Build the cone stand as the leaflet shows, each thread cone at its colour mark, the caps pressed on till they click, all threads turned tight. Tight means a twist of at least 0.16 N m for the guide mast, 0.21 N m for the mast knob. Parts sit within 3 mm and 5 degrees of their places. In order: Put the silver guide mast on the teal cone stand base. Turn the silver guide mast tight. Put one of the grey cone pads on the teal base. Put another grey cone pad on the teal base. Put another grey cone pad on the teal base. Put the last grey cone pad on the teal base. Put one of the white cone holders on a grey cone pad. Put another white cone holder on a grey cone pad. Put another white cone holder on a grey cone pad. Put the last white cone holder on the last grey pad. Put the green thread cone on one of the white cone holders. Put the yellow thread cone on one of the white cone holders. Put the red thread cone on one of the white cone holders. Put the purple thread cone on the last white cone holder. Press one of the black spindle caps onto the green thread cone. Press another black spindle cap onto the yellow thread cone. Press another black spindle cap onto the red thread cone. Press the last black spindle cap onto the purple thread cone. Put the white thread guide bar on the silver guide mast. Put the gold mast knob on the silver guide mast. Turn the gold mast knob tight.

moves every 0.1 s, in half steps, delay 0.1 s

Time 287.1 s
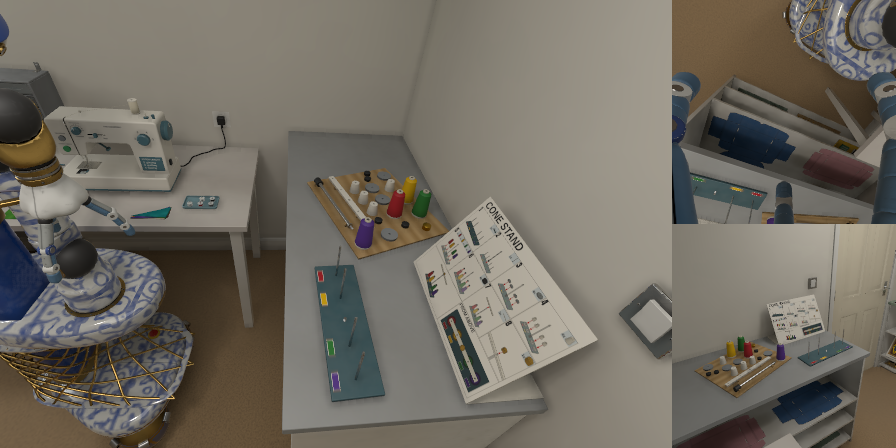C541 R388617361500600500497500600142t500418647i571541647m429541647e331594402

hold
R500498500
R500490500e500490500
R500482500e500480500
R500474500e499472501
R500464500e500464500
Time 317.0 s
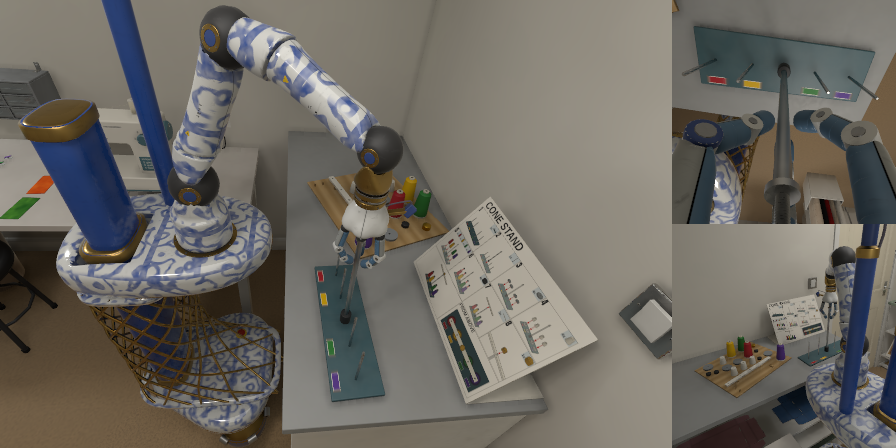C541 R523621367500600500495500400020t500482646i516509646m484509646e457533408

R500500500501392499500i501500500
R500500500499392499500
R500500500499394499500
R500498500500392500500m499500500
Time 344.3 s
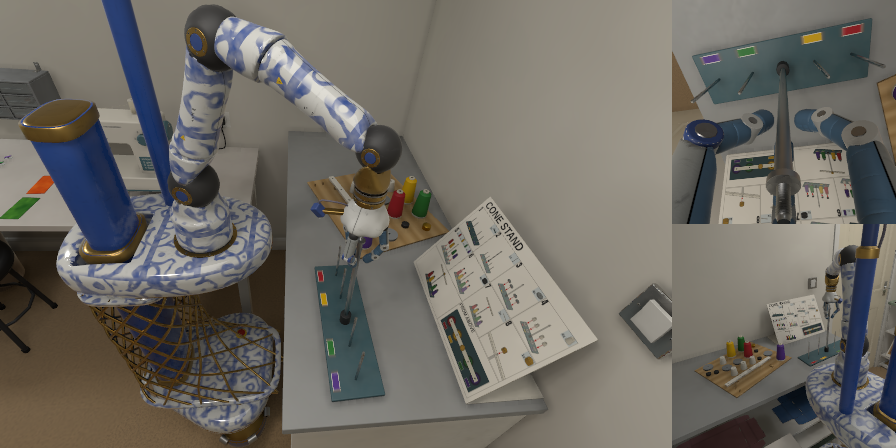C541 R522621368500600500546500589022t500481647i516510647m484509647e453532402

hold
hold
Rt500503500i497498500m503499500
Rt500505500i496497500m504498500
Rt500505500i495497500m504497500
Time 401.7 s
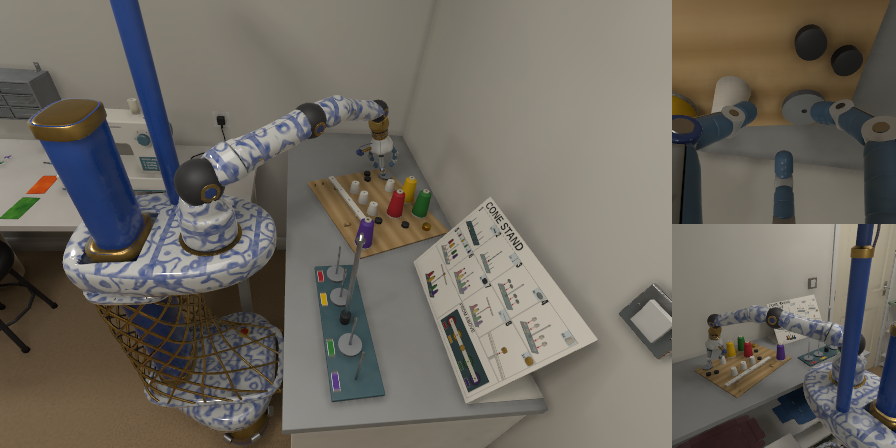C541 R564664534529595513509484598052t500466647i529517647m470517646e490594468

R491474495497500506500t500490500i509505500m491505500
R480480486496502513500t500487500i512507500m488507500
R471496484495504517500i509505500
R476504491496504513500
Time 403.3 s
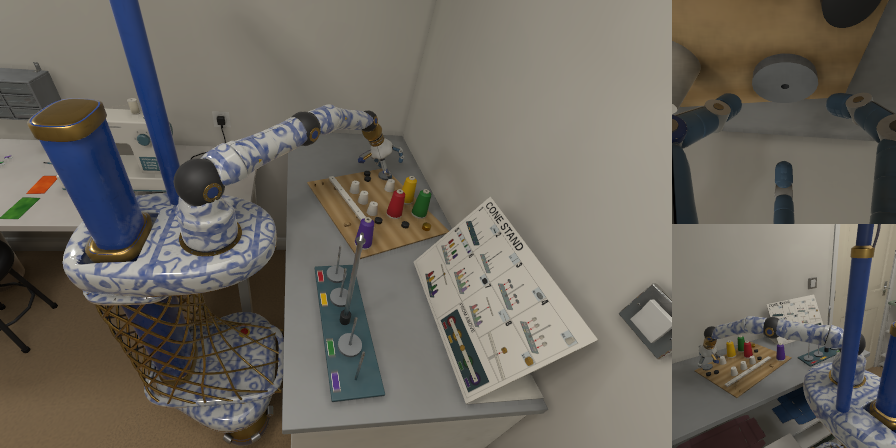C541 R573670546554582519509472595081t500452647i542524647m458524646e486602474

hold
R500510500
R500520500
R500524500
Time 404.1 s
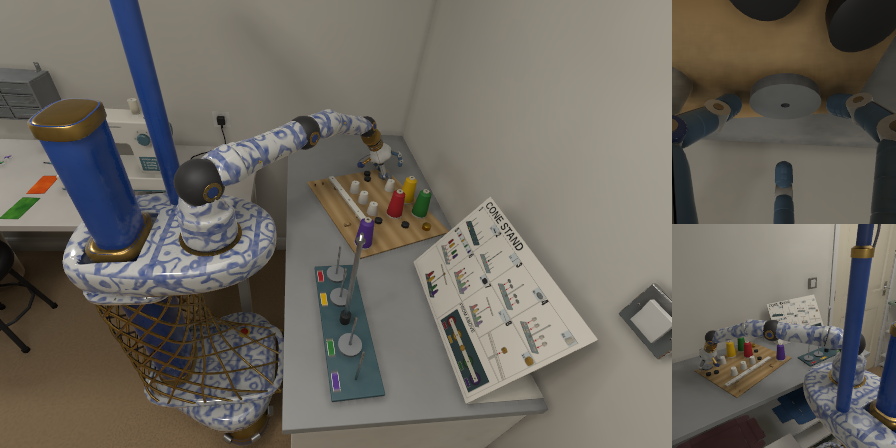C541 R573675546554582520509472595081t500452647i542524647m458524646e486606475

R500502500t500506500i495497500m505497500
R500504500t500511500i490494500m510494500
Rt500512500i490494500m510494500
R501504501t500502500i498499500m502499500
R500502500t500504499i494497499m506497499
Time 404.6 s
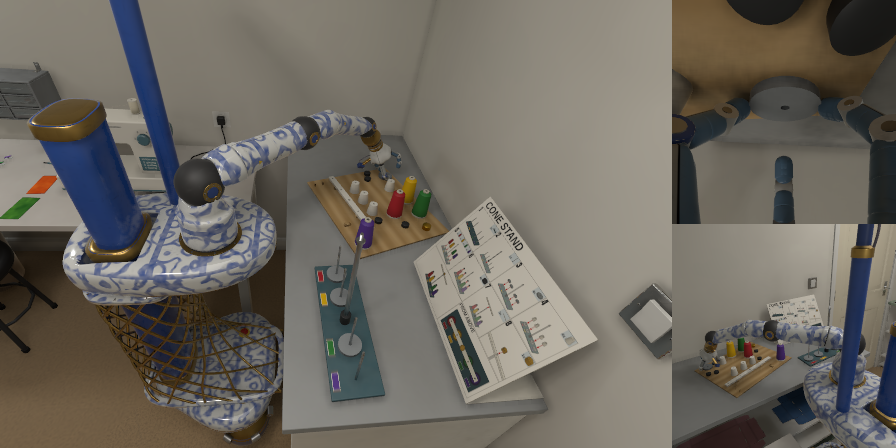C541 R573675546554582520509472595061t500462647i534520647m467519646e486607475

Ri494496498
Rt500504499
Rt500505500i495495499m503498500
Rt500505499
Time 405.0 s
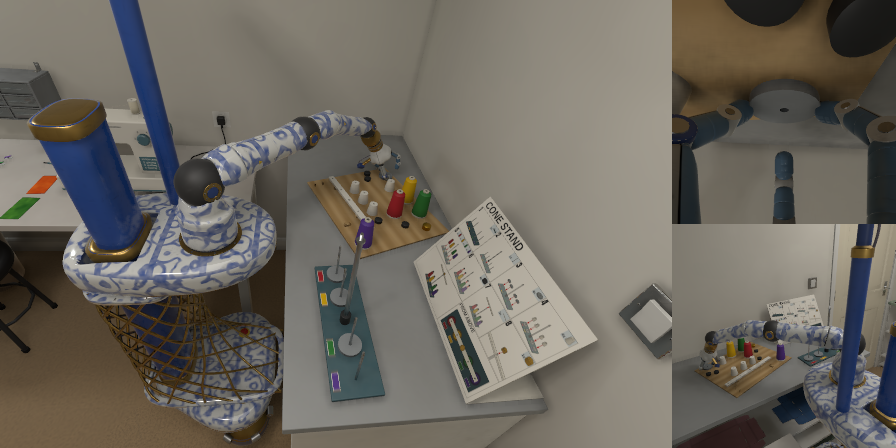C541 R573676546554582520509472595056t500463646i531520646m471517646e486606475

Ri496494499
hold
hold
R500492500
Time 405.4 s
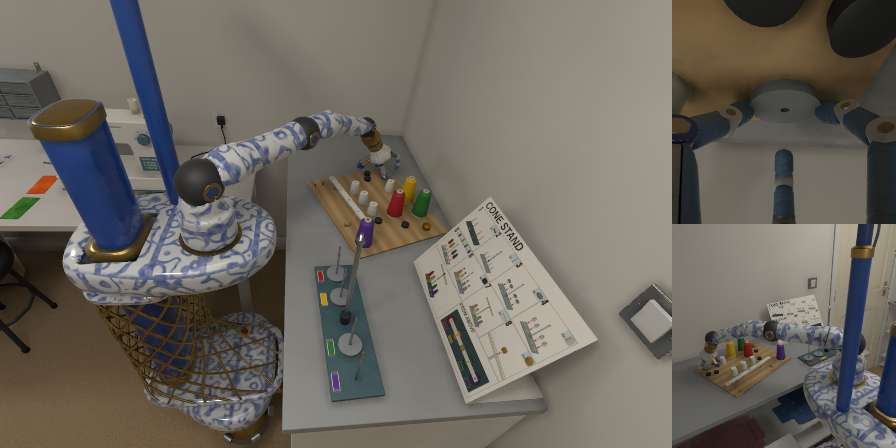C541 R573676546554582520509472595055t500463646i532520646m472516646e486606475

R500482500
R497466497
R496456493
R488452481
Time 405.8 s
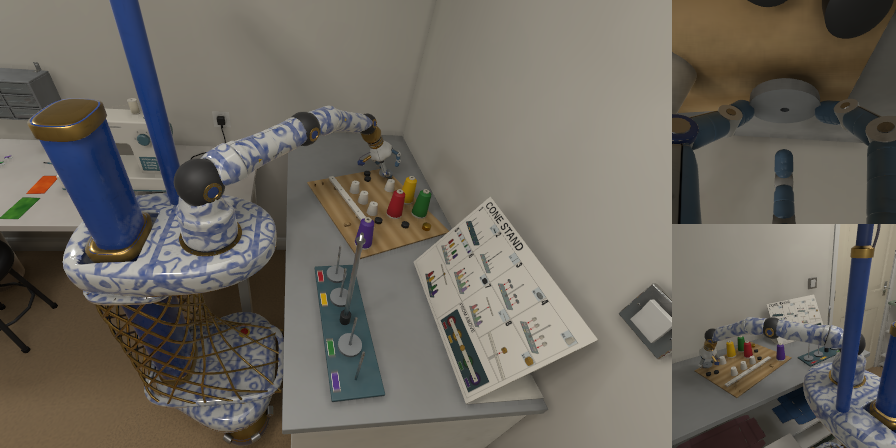C541 R573670545554582520509471595055t500463646i532520646m472516646e486600474

R479454467
R470468450
R467484439
R468498432
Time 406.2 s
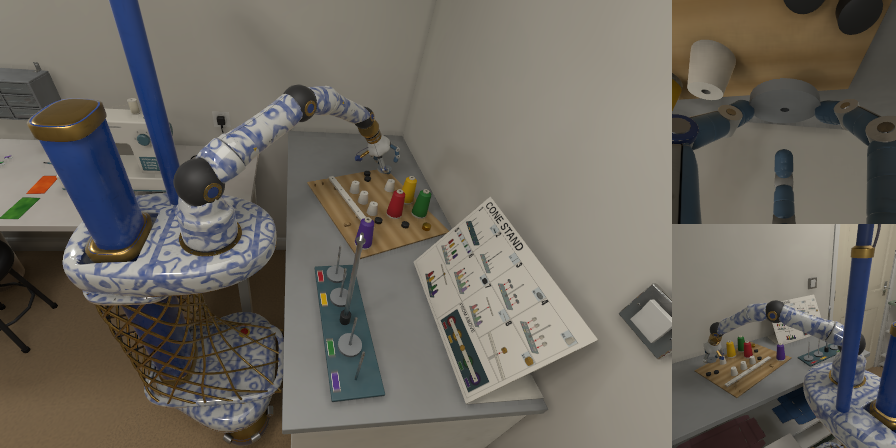C541 R568663535554581520508471595055t500463646i532520646m472516646e481578470

R473504430
R477510428i497493499
R480516428
R483528434
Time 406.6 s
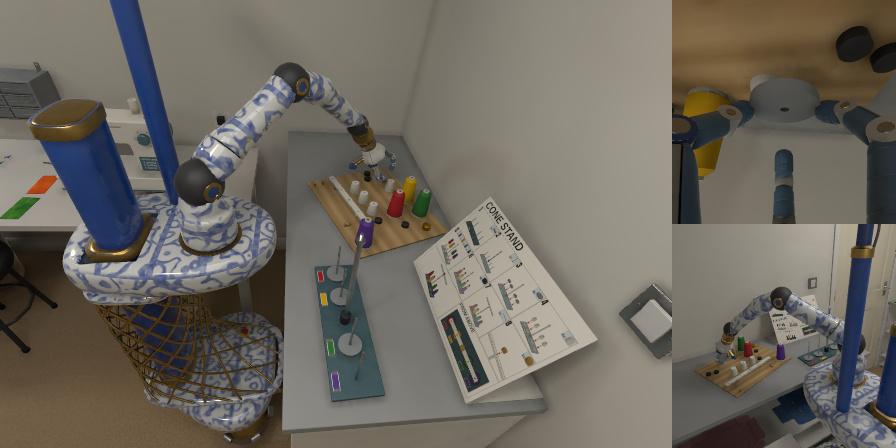C541 R562665520554582520508471595055t500463646i533519647m472516646e477567465

R487538441
R495542459
R499540475
R498526487
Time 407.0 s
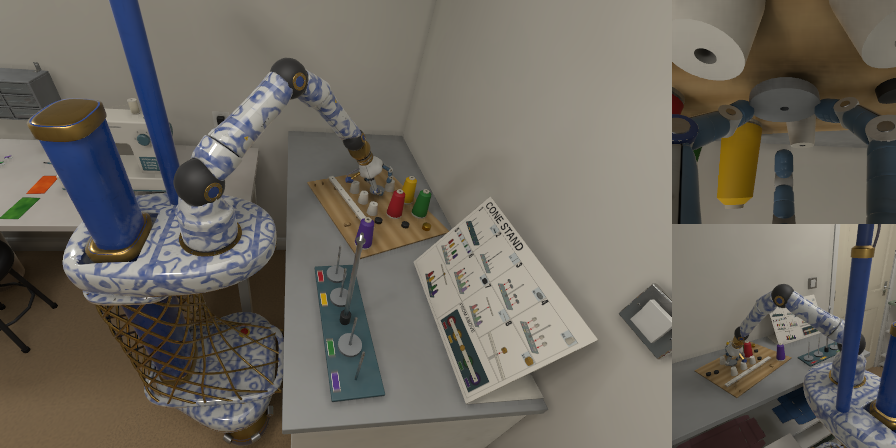C541 R560673511554582520509471595055t500463646i533519647m472516646e476567466

hold
hold
hold
hold
R501504499
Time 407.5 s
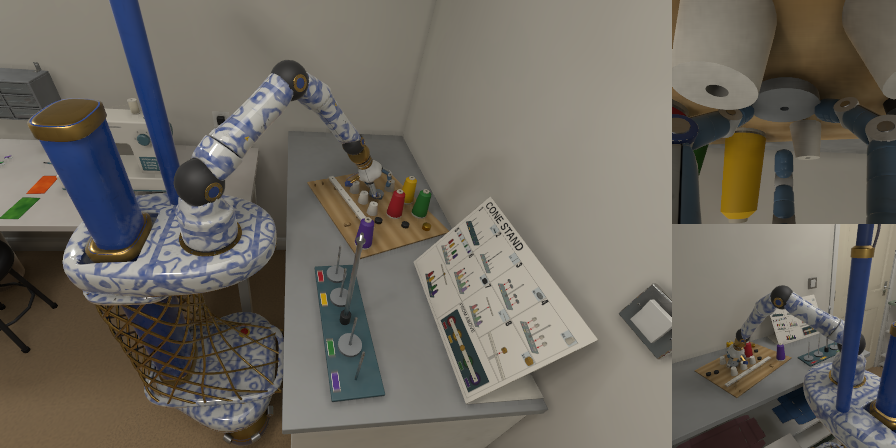C541 R560674510554582520509471595055t500463646i533519647m472516646e476567466

R503508500
R503510500
R501508499
R500498500
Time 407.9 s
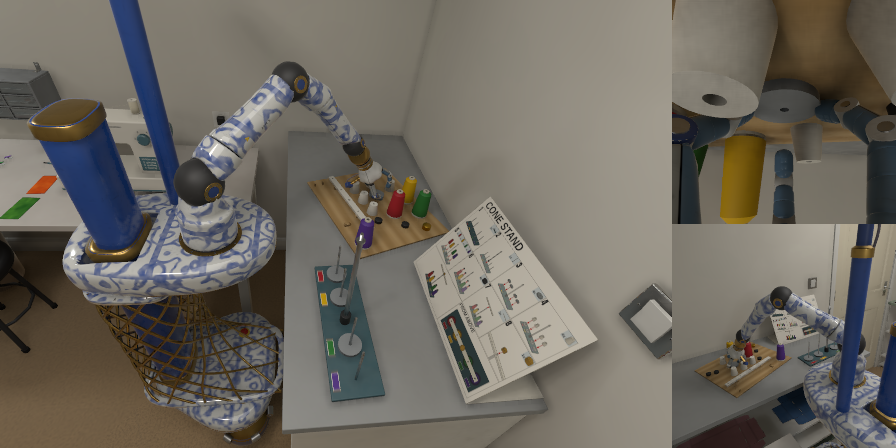C541 R561676510554582520509471595055t500463646i533519647m472516646e477568467

hold
hold
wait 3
Rt500502500i497497499
R499498499t500501500i500499500
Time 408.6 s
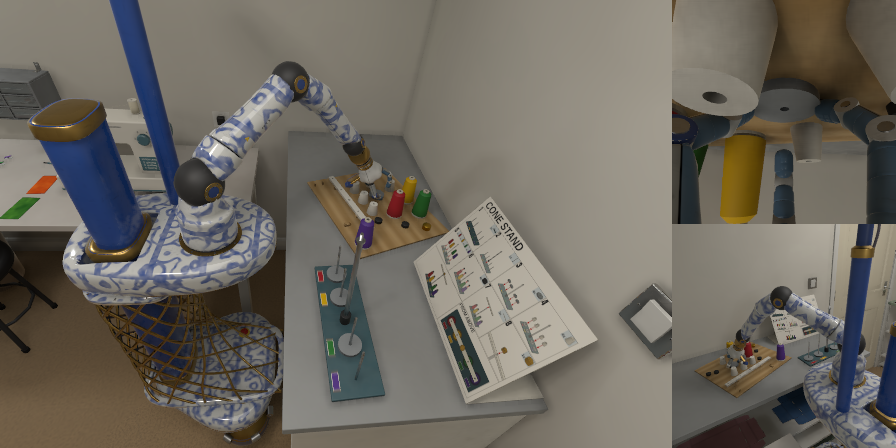C541 R561675510554582520509471595055t500463646i533519647m472516646e477568466

R499496499t500499500i501500500m499500500
R500496500t500499500i502501500m498501500
R500496500t500498500i502501500m497502500
R500496500t500497500i502501500m497502500
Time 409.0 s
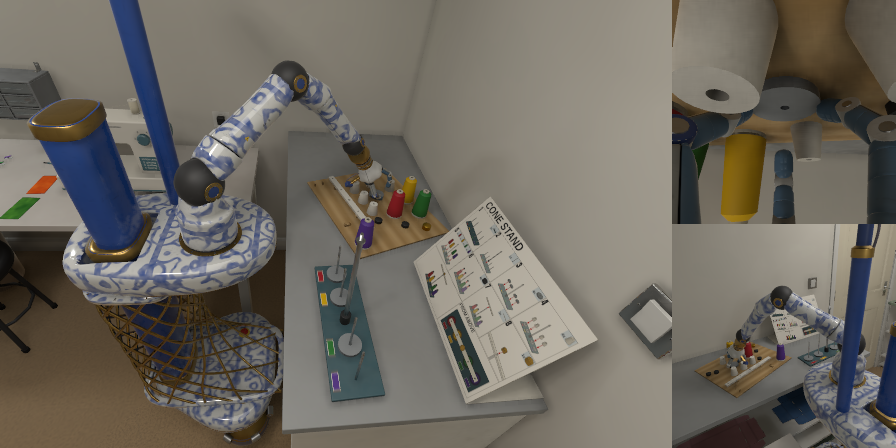C541 R560675510554582520509471595058t500462646i534520647m471516646e477567466

R500494500t500492500i506503500m490506501
Rt500491500i507504500m489507501
Rt500494500
Rm495503500
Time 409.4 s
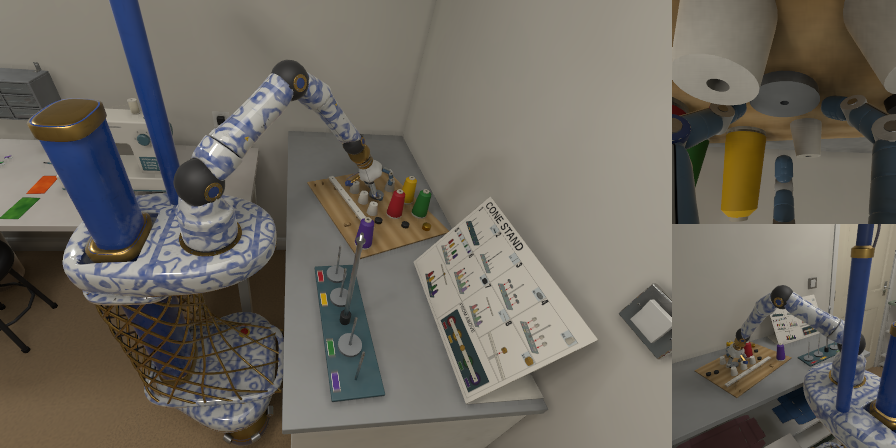C541 R560674510554582520509471595076t500453646i540523647m461522647e477567466

Rt500499500
hold
R500496500t500503500i498498500m503498500
R500484500499502507500t500505500i496497500m504497500
R499472499496502516500t500501500i499500500m500499500
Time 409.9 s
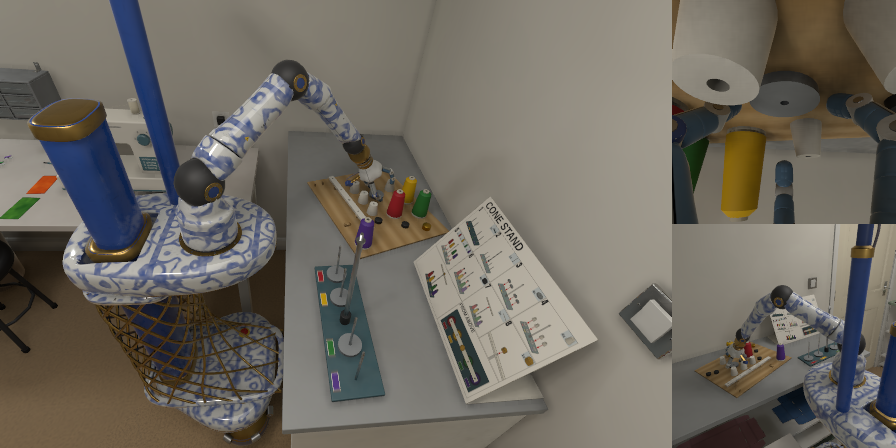C541 R560674510553582519509472595078t500453646i541523647m460523647e478566464

R500474497492504526500t500504499i495497499m505497499
R500482497490504534500t500502500i498499500m502499500
R499490499490506537500t500504500i495497499m505497499
R497492497490506537500t500500501i500500501m500501500
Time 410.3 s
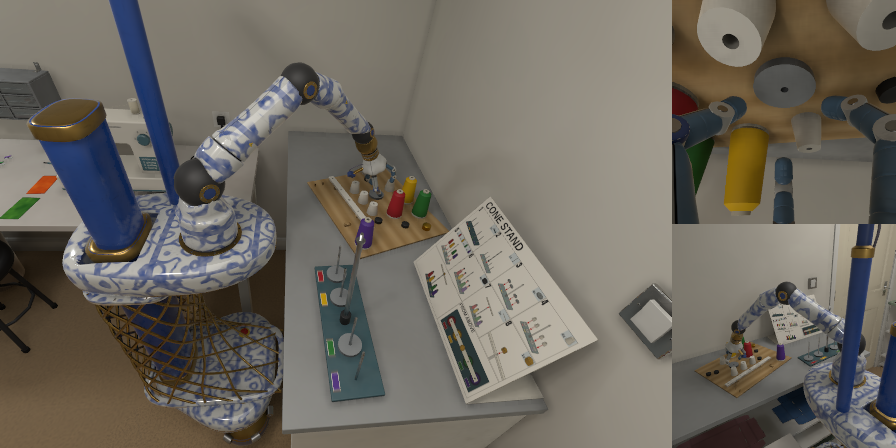C541 R560669510537592513517480596069t500457646i537521646m463521646e488568455

R496494499490508537500i501500500
R496498496490512537500
R496502499491516533500
R494508500494518527500
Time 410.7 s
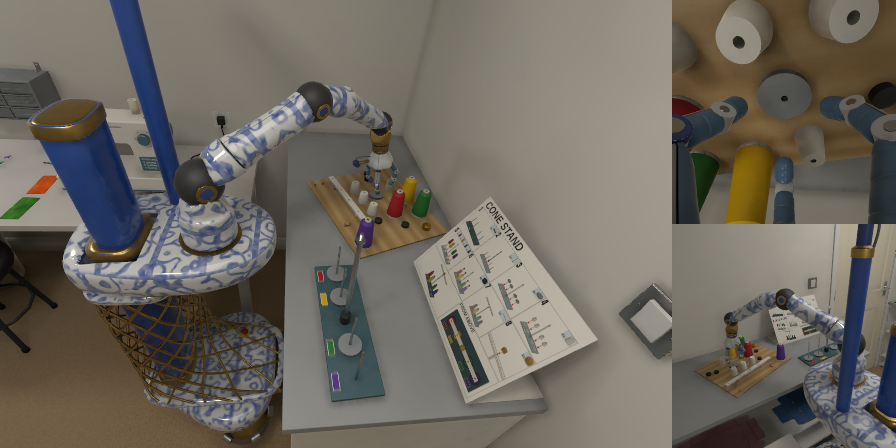C541 R558669509511599504529493595069t500457647i537521646m464522646e495580456

R497522503496514518500
R500534503497510509500
R501526501
hold
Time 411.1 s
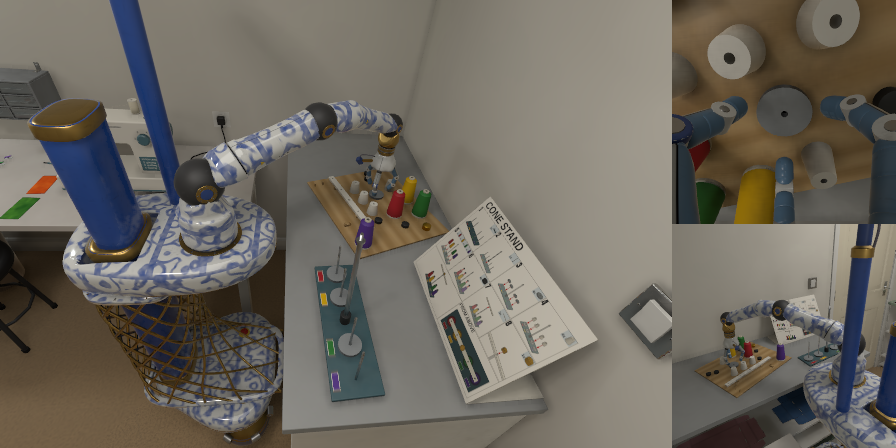C541 R557674509500600500538500592070t500457647i537521646m463522646e497590458

R500500500500500500500
R500500500
hold
hold
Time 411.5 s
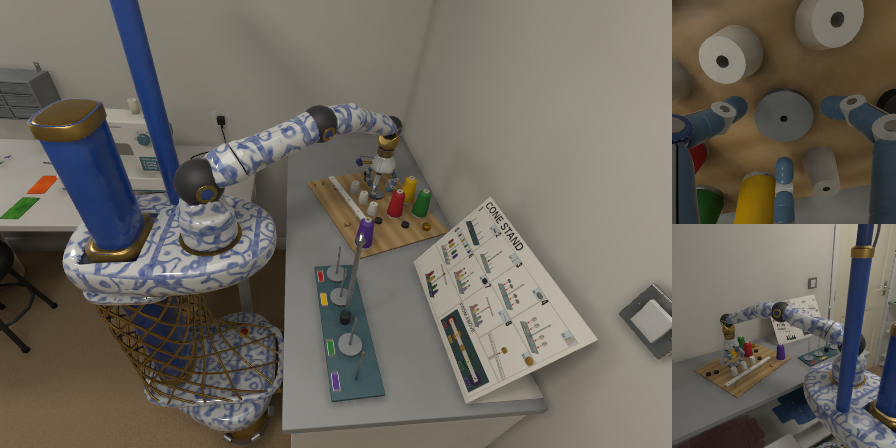C541 R557674509500600500538500592070t500457647i537521646m463522646e497591458

R500510500
R501520501
R501524501
R501518499
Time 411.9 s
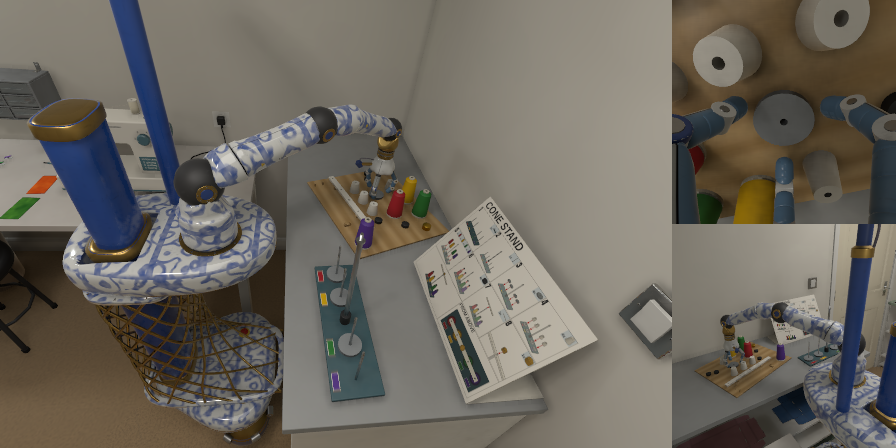C541 R558677509500600500538500592070t500457647i537521646m463522646e498593459

R499510499
R500504500
R500502500
hold
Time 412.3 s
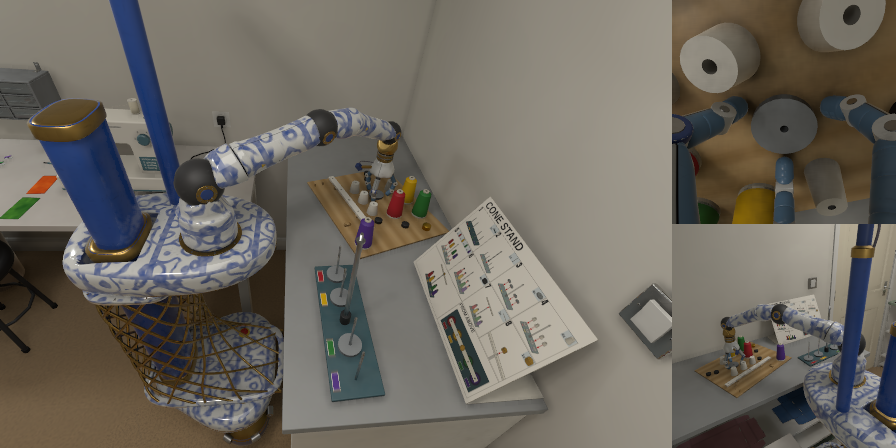C541 R558679509500600500538500592070t500457647i537521646m463522646e498594459

Rt500503499i498499500m502498500
Rt500509499i493496500m507496500
Rt500512500i490495500m510494500
Rt500511500i490495500m510494500
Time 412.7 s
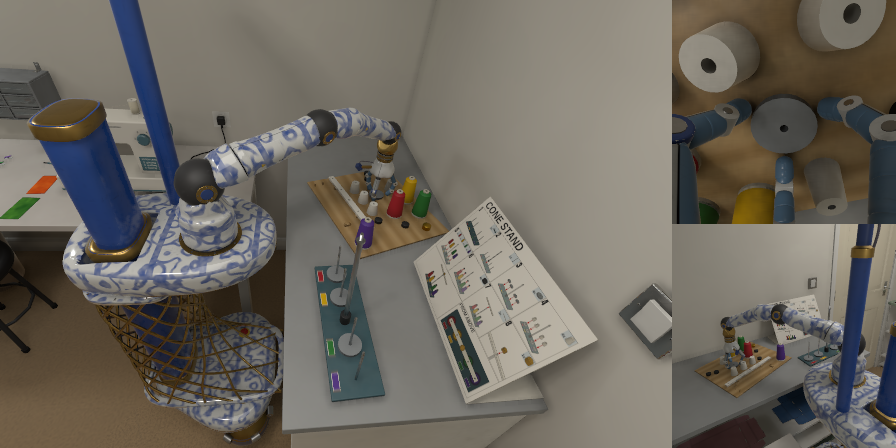C541 R558679509501600500538500592058t500465646i532518646m467519646e498593459

Rt500509500i490495500m510494500
Rt500502499i498499499m501499499
R500502500t500505498i492495497m507496497
Rt500510496i487492495m512493495
Rt500511496i486492495m514492495
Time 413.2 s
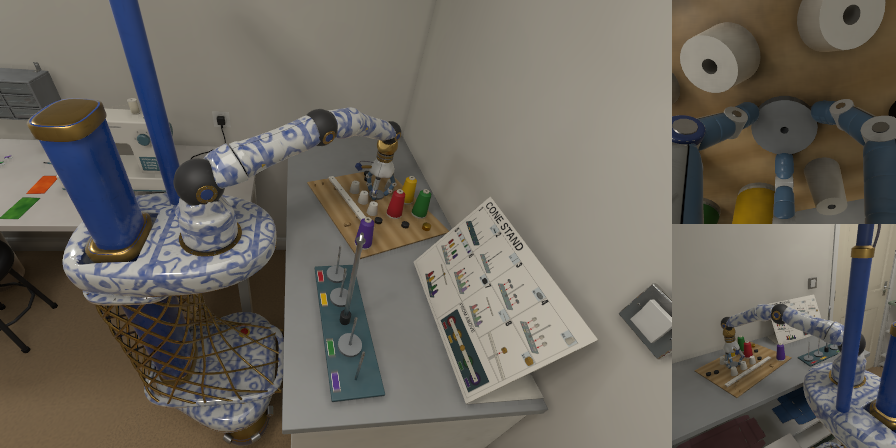C541 R558679509500600500538500592051t500468646i529517646m470517646e498593459

Rm513492496
R500496500
R496478493
R493458485
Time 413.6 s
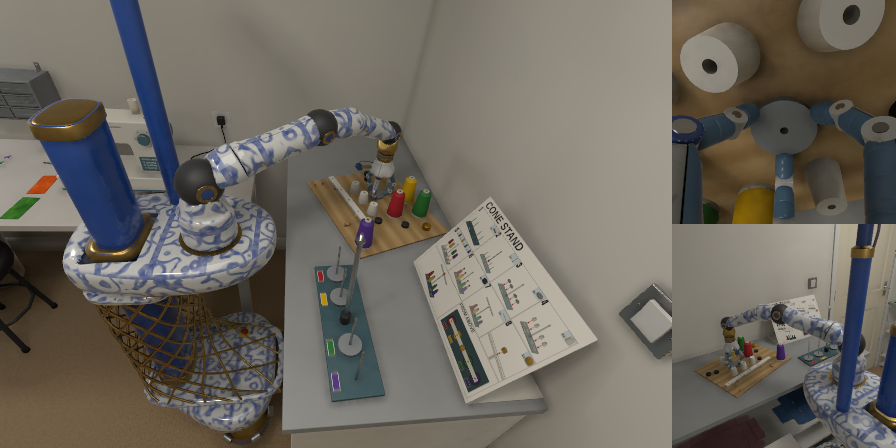C541 R557677509500600500538500592050t500468646i529517646m471517646e498591458

R484450468501498501500
R475452454500498503500
R470456447500498503500i488491495
R466460440500498503500
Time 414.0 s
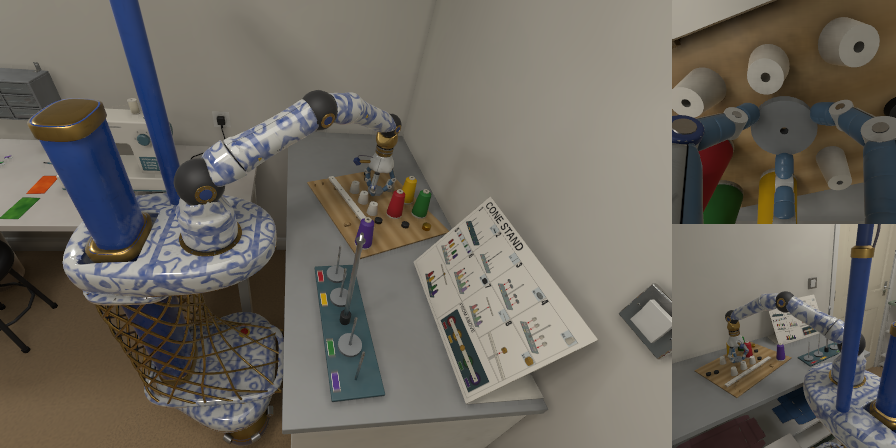C541 R553667500500600501537499593050t500468646i529517646m471517646e495575451

R460460426500498503500
R454456415499498504500
R450458411500498506500
R447464408
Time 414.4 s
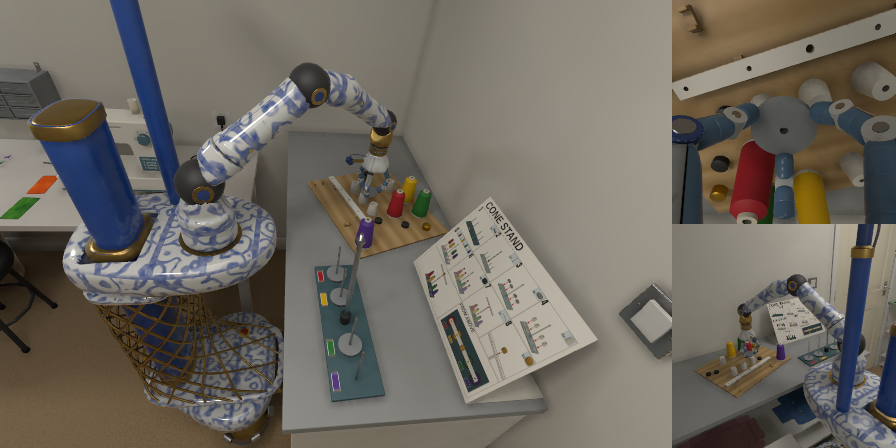C541 R543659483498600502536499593050t500468646i529516646m471517646e488557438

R447470405499498504500
R445472404500498506500
R447476405500498506500
R447480405
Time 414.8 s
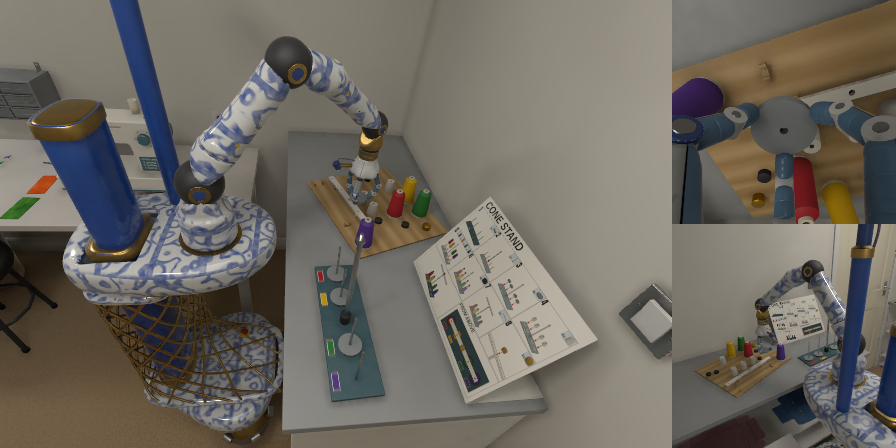C541 R531653463496600503535499594050t500468646i529516646m471517646e477543425

R446482402499498504500
R448484401500498506500
R451486401
R451486401502500504500
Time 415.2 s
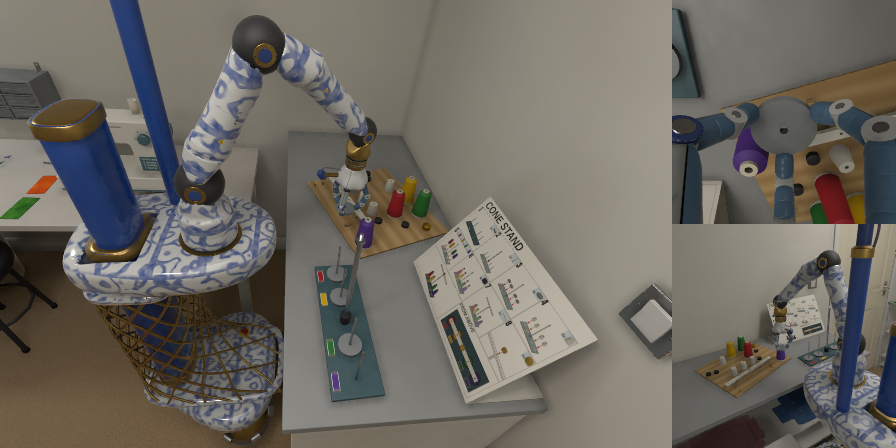C541 R519649442494600504534499594050t500468646i529516646m471517646e465535416

R451488398
R455490397
R458490396499502504500
R460492396
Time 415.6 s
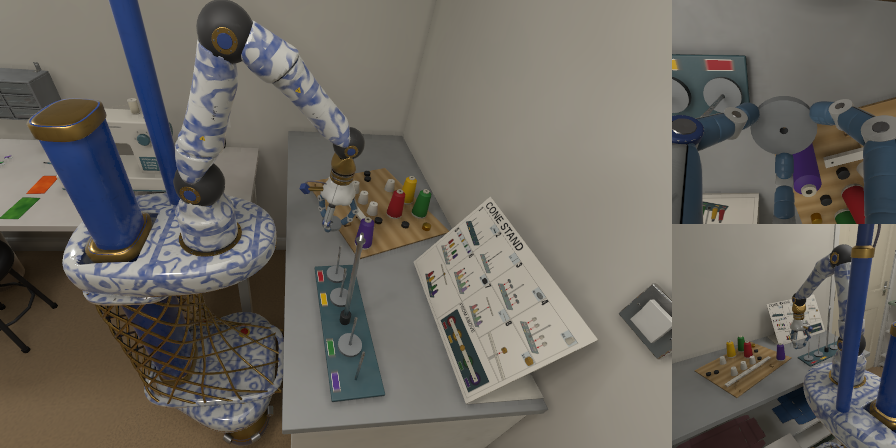C541 R509647421493600505535498594050t500468646i529516646m471517646e453531410

R465492395500502503500i488491496m511492496
R469492396
R475494393497502500500
R477496390497504500500
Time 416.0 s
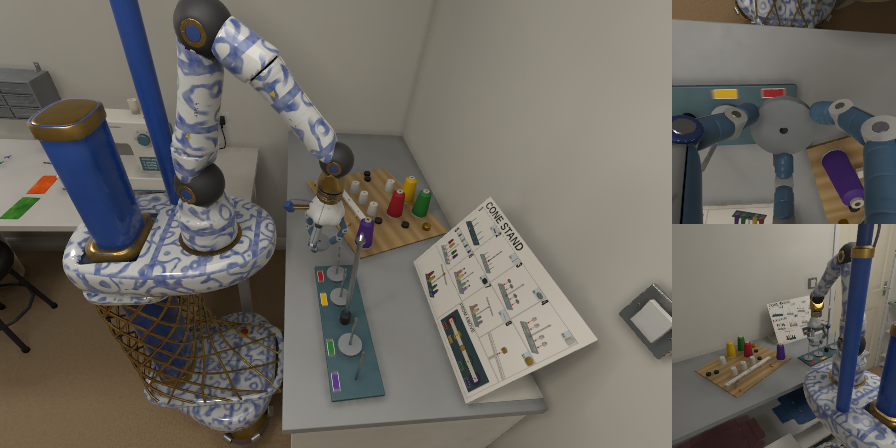C541 R502646399492600506536498593050t500468646i529516646m471517646e447529407

R484494389
R493492386499504499500
R503494387497504497500
R511494387497504497500
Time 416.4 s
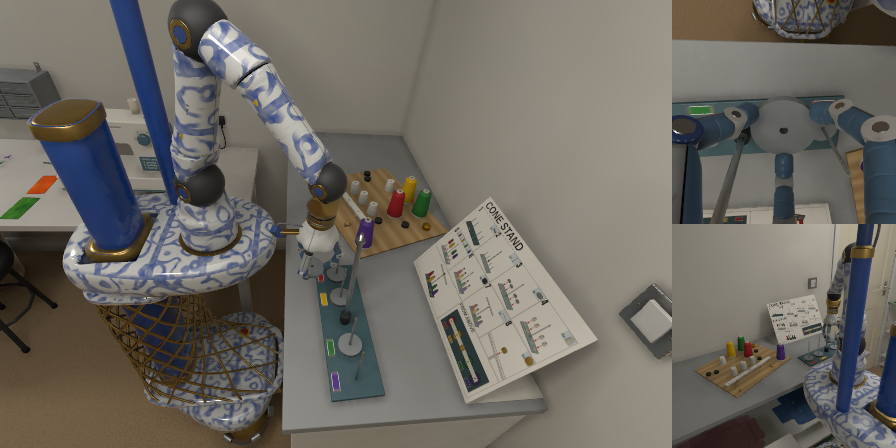C541 R499645375494600506539497592050t500468646i529516646m471517646e448530402

R524492390496504496500
R534492394
R547492401496502496500
R560494405494502494500
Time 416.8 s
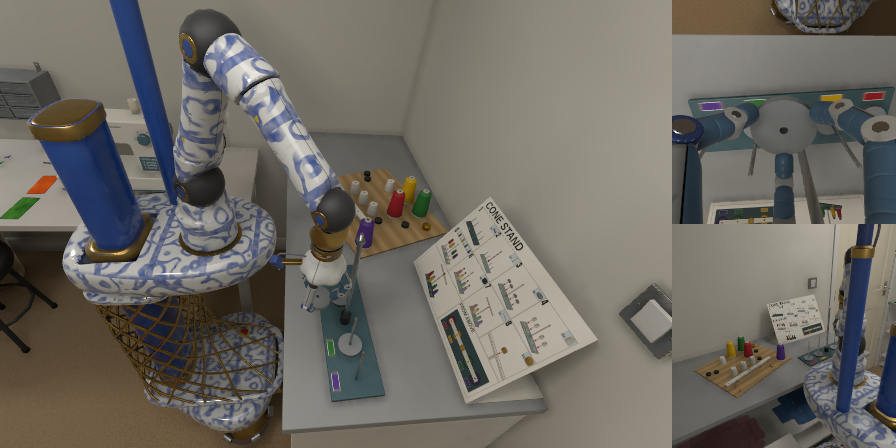C541 R506643353496600505541497591050t500468646i529516646m471517646e456534392

R570494412
R579496420496500496500
R580500430494500494500
R575504441
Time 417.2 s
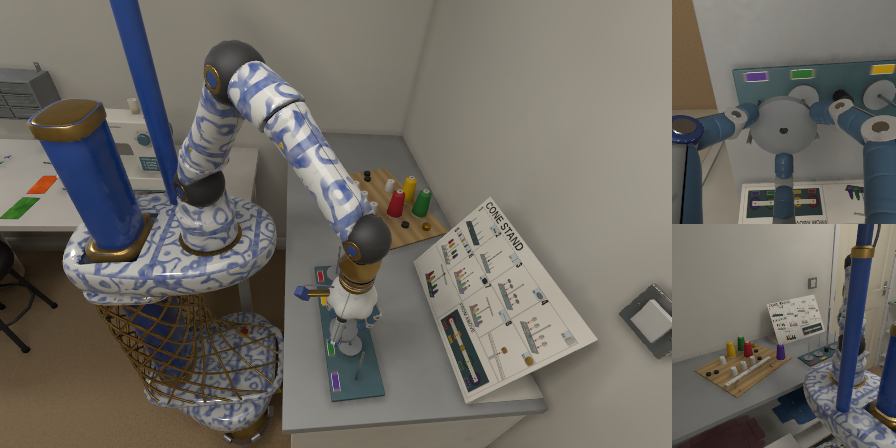C541 R521642336498600502541499591050t500468646i529516646m471517646e468542382

R553512462
R529520481497500497500
R514514491
hold
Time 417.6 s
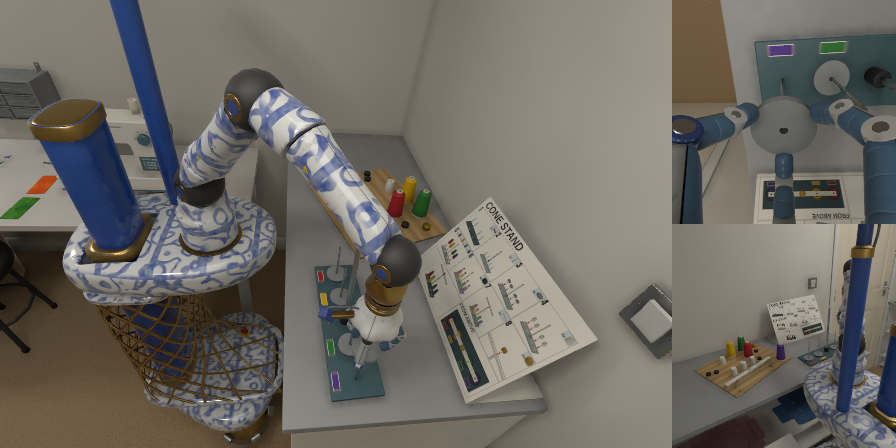C541 R529645330499600501541500591050t500468646i529516646m471517646e474548378

hold
hold
R499500501
R496502502
R494506500m511491497
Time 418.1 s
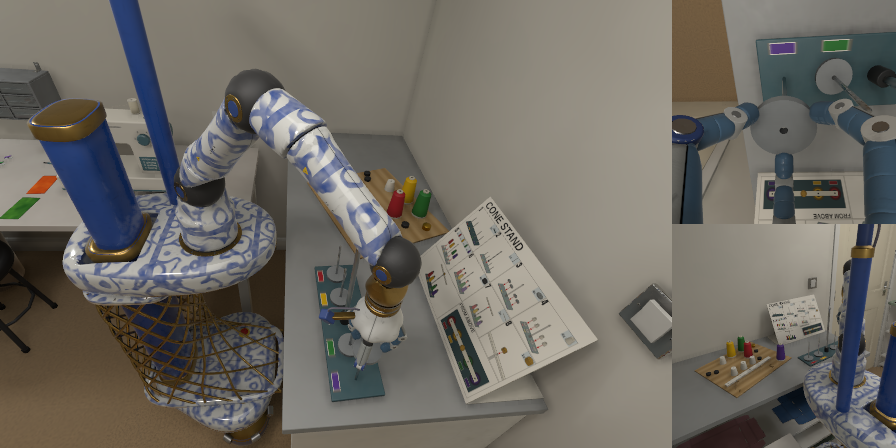C541 R529645330500600500541500591050t500468646i529516646m471517646e473547378

R494508500
R494508500
R496508502
R499508501
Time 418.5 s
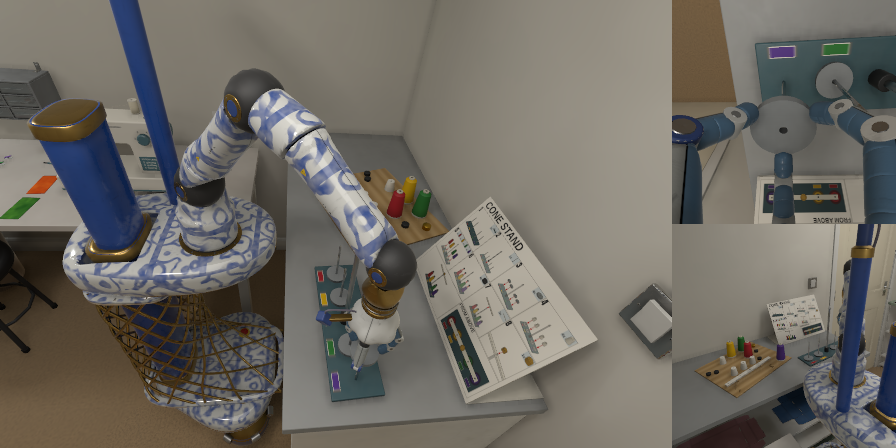C541 R527647330500600500541500591050t500467646i529516646m471516646e473547378

R500510500
R500508500
hold
R500500500i489490496m511492496
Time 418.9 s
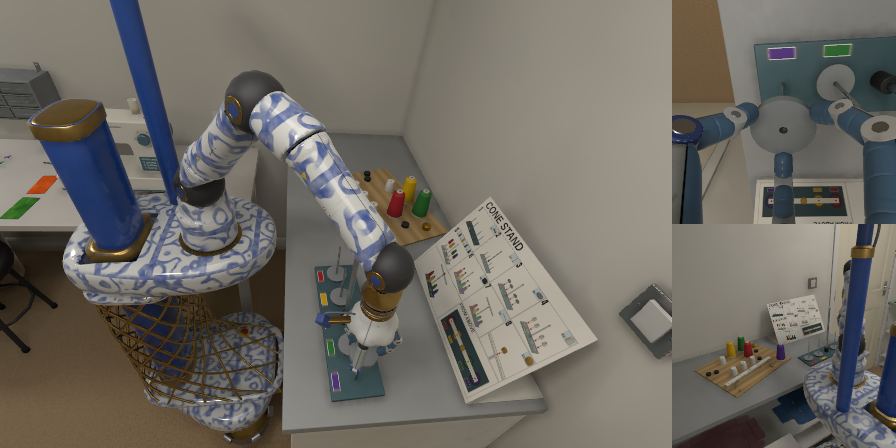C541 R527649330500600500541500591050t500467646i529516646m471516646e474548378

hold
hold
R500520500
R500544500
R500558500
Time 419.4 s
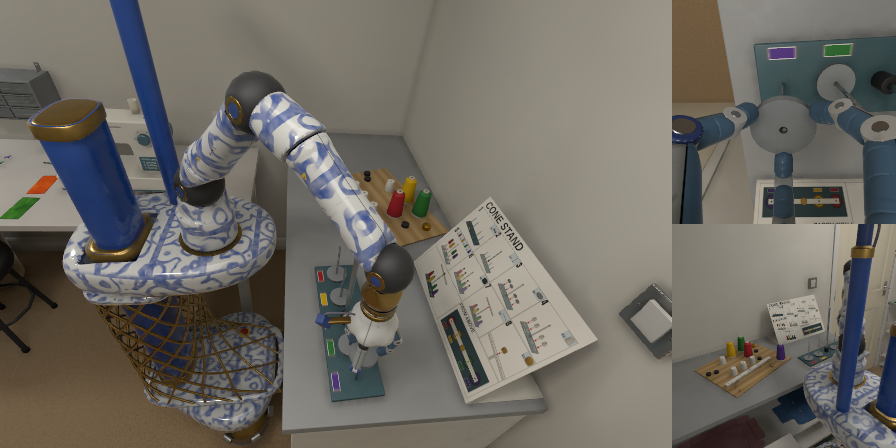C541 R527652330500600500541500591050t500467646i529515646m471516646e475550377

R500560500
R499562499
R500560500
R500550500
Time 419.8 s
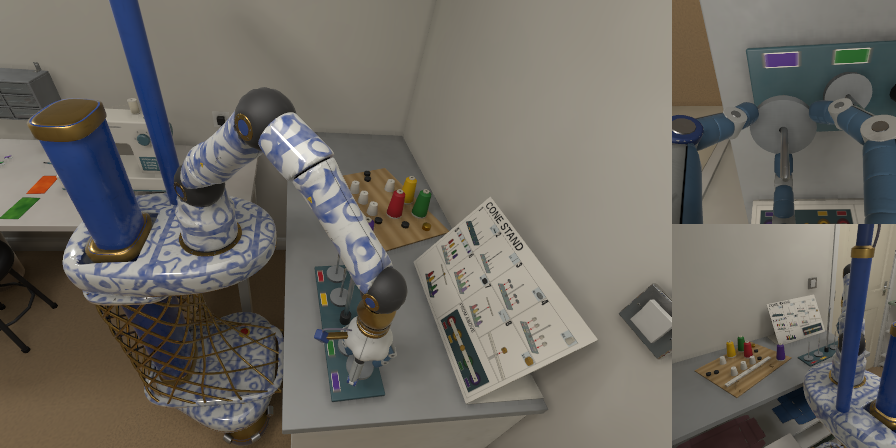C541 R528665330499600500541500591050t500467646i529515646m471517646e479555373

R499538499
R499520499500500500500
hold
hold
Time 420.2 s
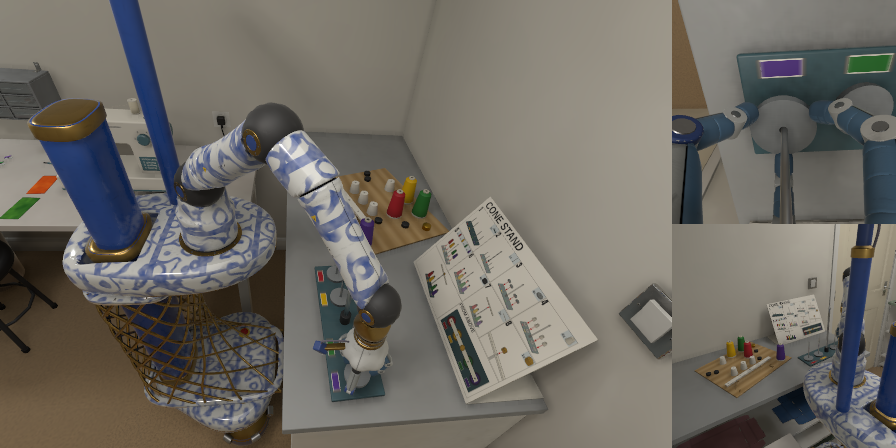C541 R528672330499600501541500591051t500467646i529516646m471517646e481557372

Rt500509498i491493497m508493497
Rt500503499i497498499m503498499
Rt500499500i501500500m499500500
Rt500499500i501500500m499501500
Rt500498500i501500500m499500500
Rt500498500i502501500m498501500
Rt500494500i505503500m495502500
Rt500494500i506504500m494503500
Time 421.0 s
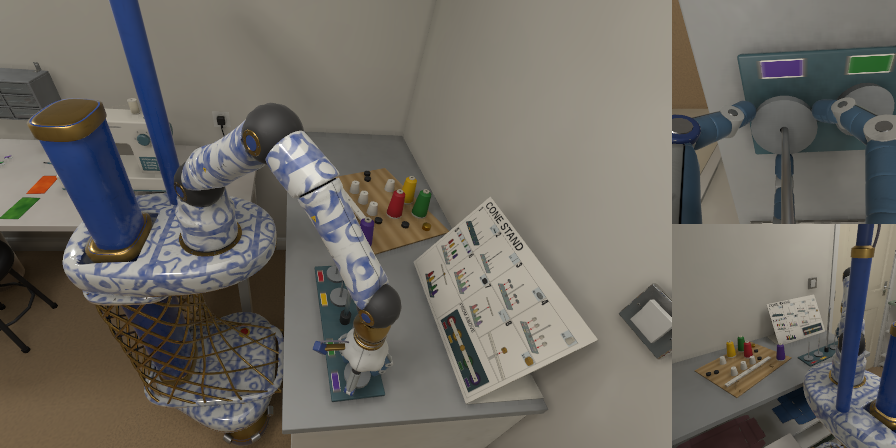C541 R527672330499600500541500591058t500463646i533518646m468519646e481557372

Ri504503500m496502500
Rt500498500
R500494503
R496470507t500499500
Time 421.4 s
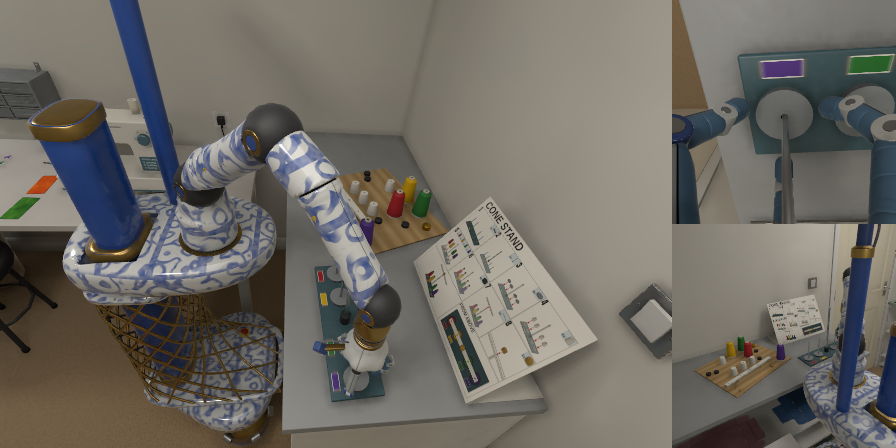C541 R527671330499600500541500591067t500459646i536521646m464521646e481557372

R490440513
R484418523503502500500
R478406532504502501500
R477400539504502501500
